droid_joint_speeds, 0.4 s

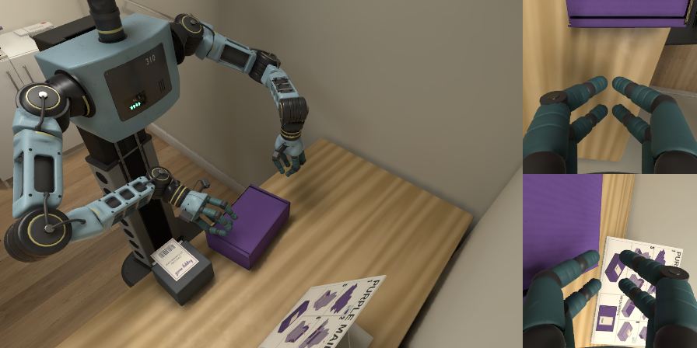R joints 57 48 -111 129 -26 -77 103, 435 -98 135, 89 17 -42, 41 8 91, 20, tips 19 -18 131, 19 18 131, -19 18 131, -19 -18 131. L joints 52 41 -59 100 63 -98 47, 474 182 135, 0 0 -100, -100 4 0, 4, tips 18 10 131, 19 -10 131, -19 -10 131, -19 11 131. Torso joints 769. Base. Camera 794 -514 865, -37 61 -70, 86 52 0

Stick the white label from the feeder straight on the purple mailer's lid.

[-0.01, 0.01, -0.01, 0.03, -0.02, -0.02, 0.00, 0.82, 0.000, 0.000, 0.000, 0.000, 0.000, 0.000, 0.000, 0.000, 0.000, 0.000, 0.000, 0.000, -0.01, 0.02, 0.00, 0.05, 0.00, -0.01, 0.03, 0.96, 0.000, 0.000, 0.000, 0.000, 0.000, 0.000, 0.000, 0.000, 0.000, 0.000, 0.000, 0.000, 0.000, -0.062, 0.006, -0.213]
